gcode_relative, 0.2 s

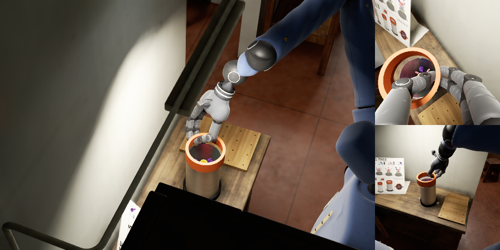R 612 7 211, 24 44 -87, 87 -49 0, 1, tips 0 -12 176, 15 11 177, -15 12 178. Camera 110 1013 1655, 30 -56 -78, -87 -49 2

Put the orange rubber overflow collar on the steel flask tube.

G91 G1 X1.9 Y-1.6 Z-1.1 A0.0 B0.0 C0.0 S0.0
